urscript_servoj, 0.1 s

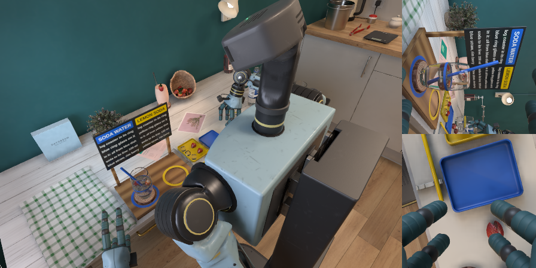R joints -1 59 3 113 -103 93 -138, 408 -336 129, 9 30 -95, 93 -36 -3, 39, tips 19 -27 131, 19 27 131, -19 28 131, -19 -28 131. L joints -42 -10 46 128 109 -72 89, 312 308 166, 86 -51 -7, 3 -8 100, 112, tips 19 66 131, 19 -66 131, -19 -66 131, -19 66 131. Torso joints 710. Base. Camera -126 384 823, 53 -54 -65, -73 -68 -4
servoj([-0.0091, 1.0372, 0.0579, 1.9703, -1.7919, 1.6215, -2.4121]) # right
rq_move(167) # right
set_thumb([0.019, -0.027, 0.131]) # right
set_index([0.019, 0.027, 0.131]) # right
set_middle([-0.019, 0.028, 0.131]) # right
set_ring([-0.019, -0.028, 0.131]) # right
servoj([-0.7328, -0.1697, 0.8079, 2.2384, 1.9016, -1.2629, 1.5612]) # left
rq_move(0) # left
set_thumb([0.019, 0.066, 0.131]) # left
set_index([0.019, -0.066, 0.131]) # left
set_middle([-0.019, -0.066, 0.131]) # left
set_ring([-0.019, 0.066, 0.131]) # left
set_torso([0.710])
set_base([0.000, 0.000, 0.0000])

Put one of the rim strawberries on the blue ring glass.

servoj([0.0240, 1.0602, -0.0182, 1.8171, -1.9170, 1.5891, -2.5042]) # right
rq_move(166) # right
set_index([0.019, 0.028, 0.131]) # right
servoj([-0.7330, -0.1697, 0.8083, 2.2400, 1.9015, -1.2623, 1.5627]) # left
set_base([0.000, 0.000, -0.0001])
